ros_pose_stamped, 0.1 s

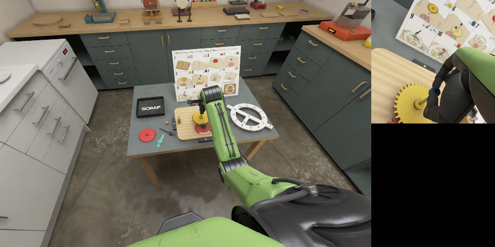R 604 -242 109, 1 0 -100, 96 -28 1, 3, tips 18 35 106, 19 61 108, 6 45 63, -10 43 56. Base. Camera 123 -21 669, 59 -17 -79, -27 -96 0
pose: {position: {x: 0.6039, y: -0.2415, z: 0.1092}, orientation: {x: 0.799, y: 0.601, z: 0.002, w: 0.002}}
gripper: {position: 0.0027}
thumb: {thumb_x: 0.0180, thumb_y: 0.0352, thumb_z: 0.1060}
index: {index_x: 0.0187, index_y: 0.0612, index_z: 0.1078}
middle: {middle_x: 0.0063, middle_y: 0.0446, middle_z: 0.0631}
ring: {ring_x: -0.0104, ring_y: 0.0429, ring_z: 0.0559}
base: {forward: 0.0000, left: 0.0000, turn_left: 0.000}

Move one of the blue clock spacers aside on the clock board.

pose: {position: {x: 0.5862, y: -0.2097, z: 0.0881}, orientation: {x: 0.766, y: 0.642, z: 0.008, w: 0.008}}
gripper: {position: 0.0000}
thumb: {thumb_x: 0.0189, thumb_y: 0.0432, thumb_z: 0.1019}
index: {index_x: 0.0201, index_y: 0.0525, index_z: 0.1034}
middle: {middle_x: 0.0063, middle_y: 0.0448, middle_z: 0.0627}
ring: {ring_x: -0.0104, ring_y: 0.0422, ring_z: 0.0561}
